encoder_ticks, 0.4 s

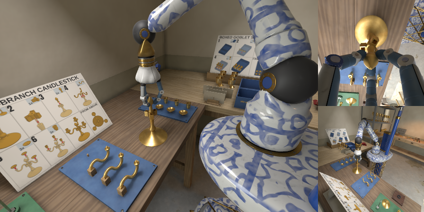R joints 42 38 69 115 -44 57 -117, 455 76 987, 1 -1 -100, -97 24 -1, 21, tips 0 -18 147, 16 9 146, -15 10 146. Torso joints 573. Base. Camera 65 452 1274, 58 -64 -50, -76 -65 -5
2524,2478,2828,3362,1552,2698,713,21,0,-18,147,16,9,146,-15,10,146,573,0,0,2048

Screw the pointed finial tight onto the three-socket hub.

2449,2391,2706,3360,1664,2645,1191,6,0,-5,141,1,1,138,-2,0,138,572,0,0,2048
